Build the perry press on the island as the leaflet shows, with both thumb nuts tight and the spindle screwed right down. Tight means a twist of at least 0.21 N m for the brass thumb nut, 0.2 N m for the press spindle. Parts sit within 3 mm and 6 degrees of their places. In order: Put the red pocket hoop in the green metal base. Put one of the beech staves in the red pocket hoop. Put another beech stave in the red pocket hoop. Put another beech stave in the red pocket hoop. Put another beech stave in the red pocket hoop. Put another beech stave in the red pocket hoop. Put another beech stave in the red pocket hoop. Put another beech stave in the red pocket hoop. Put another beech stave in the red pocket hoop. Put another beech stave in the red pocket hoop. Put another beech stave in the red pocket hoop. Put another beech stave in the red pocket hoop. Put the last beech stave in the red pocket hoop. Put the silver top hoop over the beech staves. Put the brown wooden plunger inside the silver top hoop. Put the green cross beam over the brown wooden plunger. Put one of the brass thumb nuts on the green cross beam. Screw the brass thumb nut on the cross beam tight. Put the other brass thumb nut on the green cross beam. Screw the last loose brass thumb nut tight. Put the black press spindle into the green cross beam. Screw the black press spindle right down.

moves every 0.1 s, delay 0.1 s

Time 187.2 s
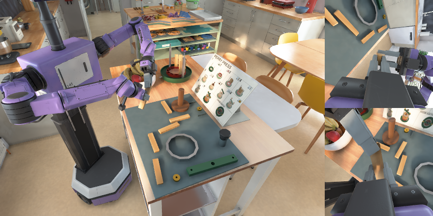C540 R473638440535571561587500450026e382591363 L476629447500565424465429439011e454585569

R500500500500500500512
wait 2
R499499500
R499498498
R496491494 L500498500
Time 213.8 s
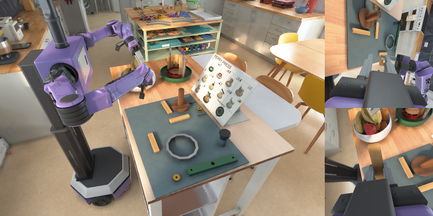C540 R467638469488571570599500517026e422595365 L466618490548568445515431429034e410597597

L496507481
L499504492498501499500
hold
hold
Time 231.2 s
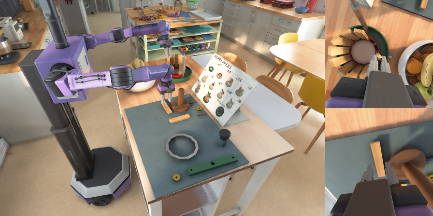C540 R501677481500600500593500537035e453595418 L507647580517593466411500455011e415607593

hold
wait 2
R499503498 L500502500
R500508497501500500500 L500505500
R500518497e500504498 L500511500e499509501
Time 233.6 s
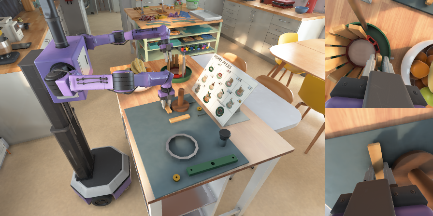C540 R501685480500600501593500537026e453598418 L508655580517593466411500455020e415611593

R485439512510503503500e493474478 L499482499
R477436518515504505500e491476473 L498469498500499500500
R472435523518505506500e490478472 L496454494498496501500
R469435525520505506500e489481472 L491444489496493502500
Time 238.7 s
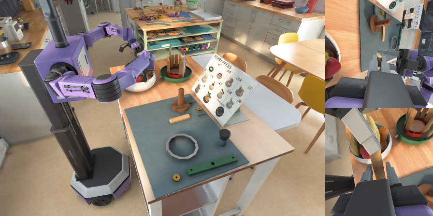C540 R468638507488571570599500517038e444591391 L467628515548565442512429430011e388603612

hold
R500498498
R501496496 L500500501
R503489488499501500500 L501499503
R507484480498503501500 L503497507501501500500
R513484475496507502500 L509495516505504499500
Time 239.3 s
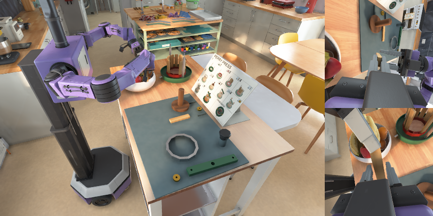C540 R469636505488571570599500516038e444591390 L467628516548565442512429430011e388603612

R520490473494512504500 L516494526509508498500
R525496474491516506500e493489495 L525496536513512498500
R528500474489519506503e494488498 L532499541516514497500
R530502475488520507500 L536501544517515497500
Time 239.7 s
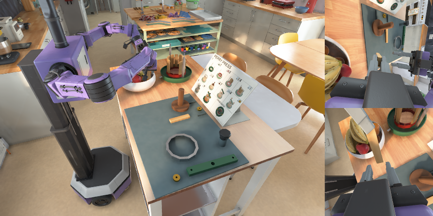C540 R475633496494575565600506502038e440587386 L473627525544571444503437422011e388602612

R530502474488520506500 L537501544518516496500
R530501474488520507500 L537501544518516496500
R529501473488521506500 L536501544519516496500
R529501473488521506500 L536502544519516496500e525498485
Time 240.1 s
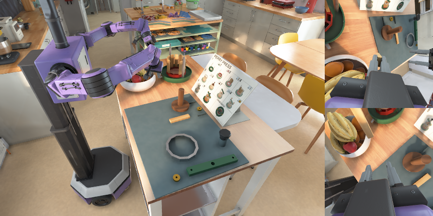C540 R485633488502584555597512478041e439583387 L485627539537579452485454412011e394601609

R529501473488521506500 L537502545519516496500
R529501473488521506500 L537502545518516496500
R529502472488521507500e502489513 L538503545518516496500
R528501472488520507500e504491515 L538507545518516496500
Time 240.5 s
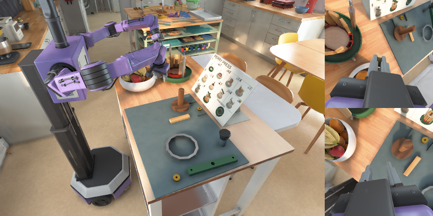C540 R495634479508591542587514453041e439578390 L498628555532587463466474410011e402600604

R527502472488520507500e505492517 L537514544519515496500
R527504473488520506500e506492519 L534530540517513496500
R527509473488521506500e507495521 L528544533514511496500
R527523473488521506500e510501522 L519548523510507497500
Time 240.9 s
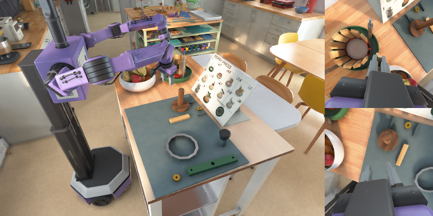C540 R504635469508596527572513432041e440575395 L510633569530592475450493414011e411599597

R527538473488521506500e514509524 L510542513506504498500
R526553473488520506500e517517524 L504527505
R525561474488519506500e519525526 L501515501
R523566475489518505500
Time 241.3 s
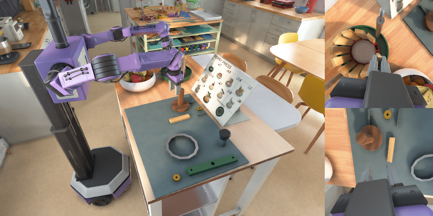C540 R515650459504599510551507414041e446579405 L514647573531593479445500416011e414605594

R520567478491516504500
R515563484493512503500 L500500500
R509555491496507502500
R504540496
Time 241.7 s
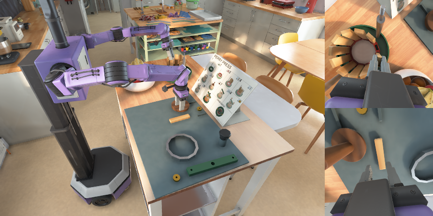C540 R520669453500600501537501407041e450587411 L514647573531593479445500416011e413605594

R501525499
hold
R500503500500500499500
R499501500
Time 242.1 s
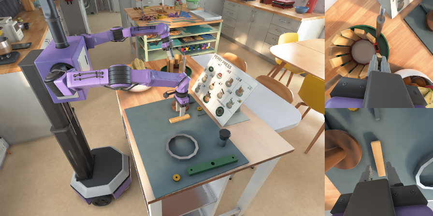C540 R521677453500600500536500407041e452593414 L514647573531593479445500416011e414605594

hold
hold
hold
R500503499 L500502499
R500508498 L501505499
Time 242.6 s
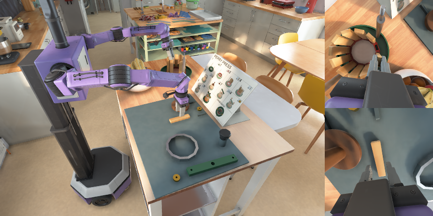C540 R521677453500600500536500407041e452593414 L514647573531593479445500416011e414605594

R500518498 L501511499
R500526499 L501515500
R500528500e504519504 L500518500
R500524500 L500517500
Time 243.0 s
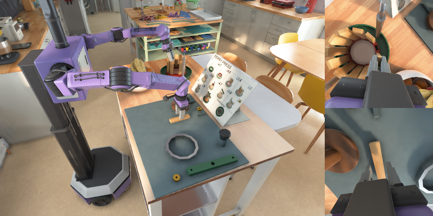C540 R521683452500600500536500407041e452595415 L514651573531593479445500416011e414606594

R500515500 L499513500
R499507500500500500500 L499508500
hold
R499500500
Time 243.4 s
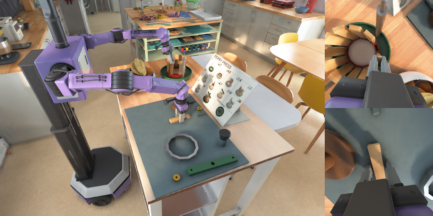C540 R521689452500600500536500407041e453600416 L514655573531593479445500416011e413608594

hold
R500500500500500500460
hold
R500500500
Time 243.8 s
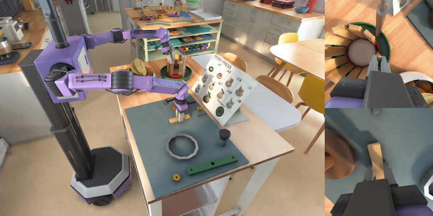C540 R520689452500600500536500407026e453600416 L514655573532593479445500416011e413608595

hold
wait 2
R500492500 L500501500500500500514
R500482500 L500500500500500500509
R498465503501498500500 L500499500
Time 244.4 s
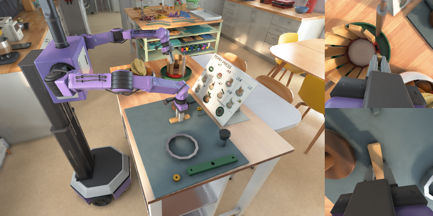C540 R520688452500600500536500407026e453599416 L514655573532593479445500416022e413608595

R494450507503496499500 L500494500
R488439514505491497500e489464478 L499482500
R481435519508487496500 L498468498499499500500
R477434524509483495500 L492453493497497500500e497486504
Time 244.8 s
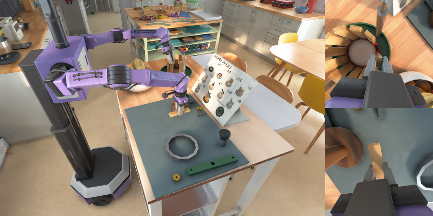C540 R519674454502600503540502408026e451590412 L514654573531593479445500416020e413608595

R475435526510482495500 L486444487494495501500
R475438527510482495500 L478439479490492502500
R475444528511482495500 L472440473487489503514
R474456529511481495500 L466446467484486504500
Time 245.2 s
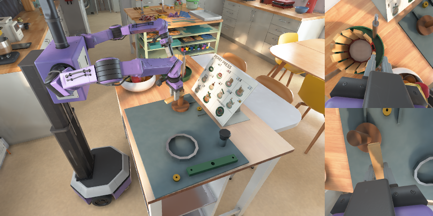C540 R512653462507599514557508418026e445579403 L510637569532592476450495414020e411602597

R472468530511480494500e491496480 L463455464483485504500e477488518
R472481531512479494500 L461469462482484504500e475496520
R471491531512479494500 L461482461481484504500
R472497531512479494500 L461493461481484505500
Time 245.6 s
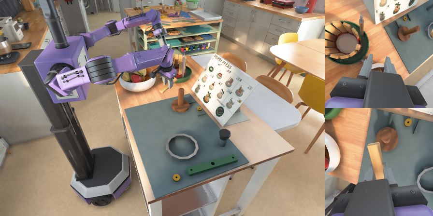C540 R502640472509596528575512435026e441576396 L499621558534587465465477409034e404597603

R471498531512479493500 L461497462481484505500
R471498531512479493500 L460498462481484505500
R470498530512479494500 L460498462481484504500e471508516
R470498530512480494500 L460498462481484504500
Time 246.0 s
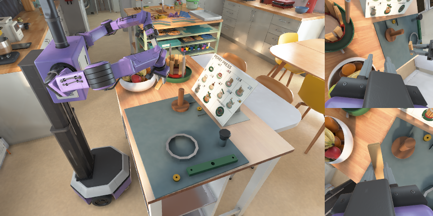C540 R493639483507590543589514457026e440579392 L486619546538580454484457411034e394598609

R470498530512480494500 L461499462481484504500
R470498530512480494500 L463499464482485504500
R470498530512479494500e505519497 L466499466483487504500
R470498530512479494500 L474503470487490503500
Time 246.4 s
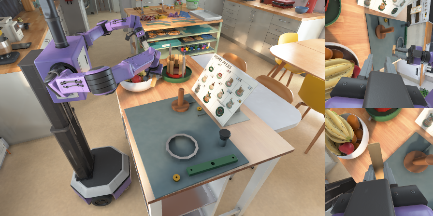C540 R482638494501582557598510484026e442584390 L471618532545570445504437423034e383600614

R470498529512479493500 L484507474491493502500
R472498527512481494500 L492508483
R476498523510483495500
R482499517508488497500 L499502497
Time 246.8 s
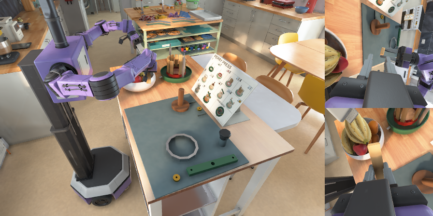C540 R473638503493575565600504506026e443589390 L466620524548566442512430430034e382600615

R489499510505493498500
hold
hold
hold
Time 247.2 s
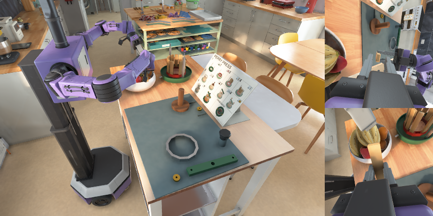C540 R468638507488571570599500517026e444592391 L466620523548566442512429430034e382600615

R500500500
hold
hold
L501504496
L501509491
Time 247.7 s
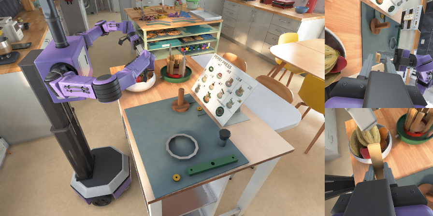C540 R468638507488571570599500517026e444592391 L466620523548566442512429430034e382600615

L503516484
L503521479
L503520480
L502515485
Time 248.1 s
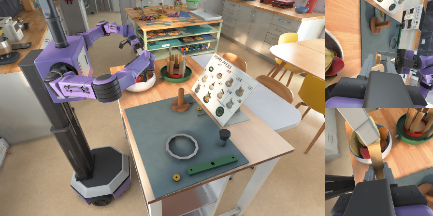C540 R468638507488571570599500517026e444592391 L467626517548566442512429430034e387601613

hold
L500503497
hold
hold
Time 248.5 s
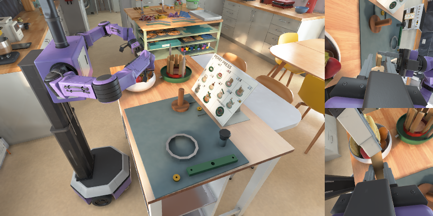C540 R468638507488571570599500517026e444592391 L467628515548566442512429430034e388601612

hold
L500500500500500500466
hold
hold
hold
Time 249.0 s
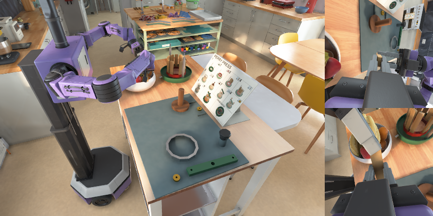C540 R468638507488571570599500517026e444592391 L467628515548566442512429430011e388601612

hold
L500500500500500500500
Le500505501
hold
hold
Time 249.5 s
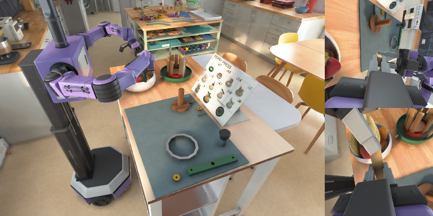C540 R468638507488571570599500517026e444592391 L467628515548565442512429431011e388601612

hold
hold
R499500500500500500515
R499500500500500500512
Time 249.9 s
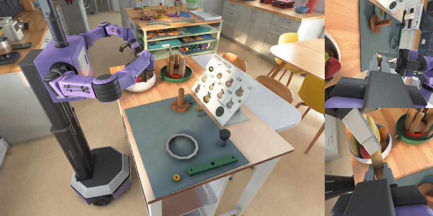C540 R468638507488571570599500517030e444592391 L467628515548565442512429431011e388602612

hold
R500500500
hold
R500498498
R501496495 L500499500
R502489486498500499500 L501498502
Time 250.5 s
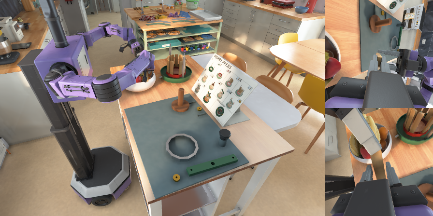C540 R468638507488571570599500517038e444592391 L467628515548566442512429430011e388602612

R503484475496499499500e490496485 L505497505501500500500
R503485461491499498500 L516495511505501500500
R503492451486500498500 L530495516509503501500
R503497444481500497500 L547496518514504501500
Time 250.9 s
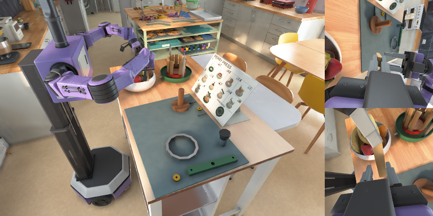C540 R469634500488573567599500517038e442590387 L469628517548566443512430429011e389602612

R503503439477500497500 L559500518517504501500
R503512436476500496500e483489483 L566501518518504501500e545489468
R502523435475500496500e485495484 L567502519519505500500e545490464
R502537438476500496500e488503485 L560501522518505500500e539492466
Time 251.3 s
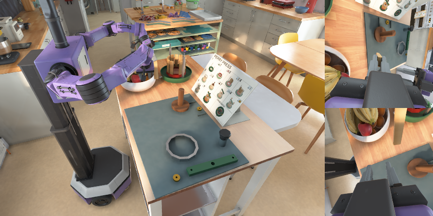C540 R470634481492587548599500517038e435585380 L486627523544576453509444418011e401598605

R502547441477500496500 L552501526517504500500e533492468
R502554444478500497500 L544501535517504500500
R501554448479499497500 L538501545517504500500
R501545458483500498500 L532501556518504500500
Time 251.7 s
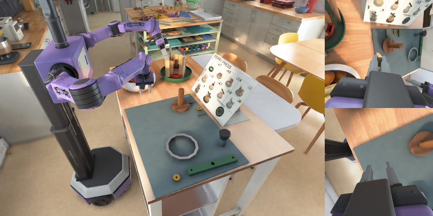C540 R471648461496597525599500517038e431587375 L505628531541585466504461408011e413596594

R500533470488500498500 L527502564519504501500e508497488
R500519483493500498500 L524507570519504501500e508501490
L522515570519505501500
L521531562517504501500
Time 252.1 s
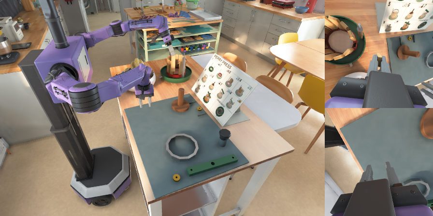C540 R471660449498600509599500517038e430589373 L515628551538591482499481402011e417594589

L518544550514504500500
L513547533510502500500
L507541518e501517500
L503526507e501512500
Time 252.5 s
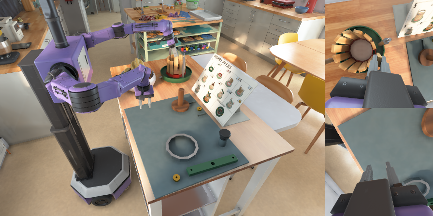C540 R471661449499600508599500517038e430589373 L522640569537593495494497400011e419598586

L500514503e501509501
hold
hold
hold
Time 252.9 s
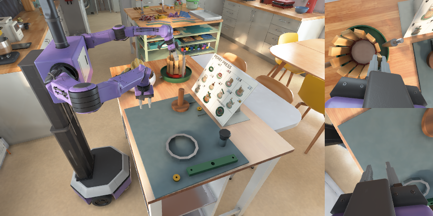C540 R471661449499600508599500517038e430589373 L523647571537593498494500400011e420601587

hold
hold
L500502499500500499500
L500505499
L500511499501500499500
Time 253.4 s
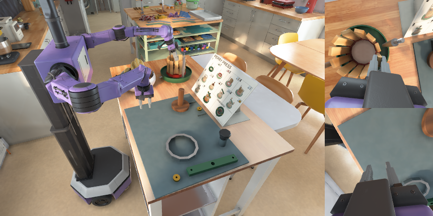C540 R471661449499600508599500517038e430589373 L523647571537593498494500400011e419601587

L500515500
L500518500
L500518500
L500514500
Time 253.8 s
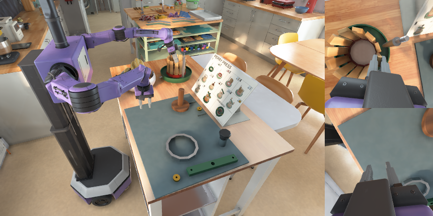C540 R471661449499600508599500517038e430589373 L523652570538592498494500400011e419603587

L500509500
hold
hold
hold
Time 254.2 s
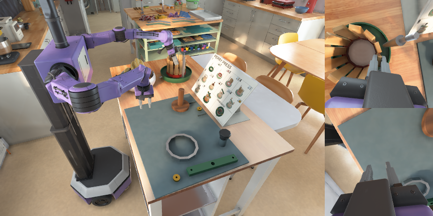C540 R471661449499600508599500517038e430589373 L523655570538592498495500400011e419604587

hold
R500500500
L500501500500500500515
L500501500500500500509
hold
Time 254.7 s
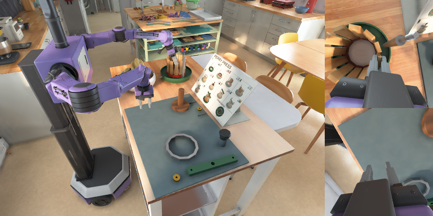C540 R471661449499600508599500517038e430589373 L523656570538592498495500400024e419604587

hold
L500499500
L500497500
L500493500
L499480500
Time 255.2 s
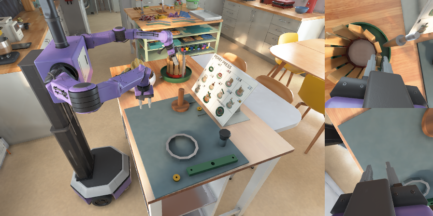C540 R471661449499600508599500517038e430589373 L523656570538592498495500400020e419604587

L496466499500502500500e499487502
L488450497501505501500e493482507
L478441494502509503500e491477509
L467439491503514505500e486475513
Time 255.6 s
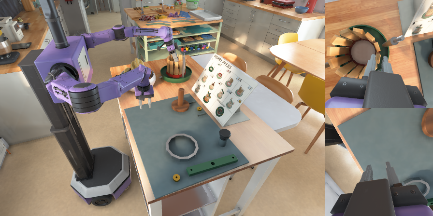C540 R471661449499600508599500517038e430589373 L522646570538593498492501400020e418601588

L458443489504519507511e483478515
L451457488504522507500
L448472488505523508500
L446486487505523508500
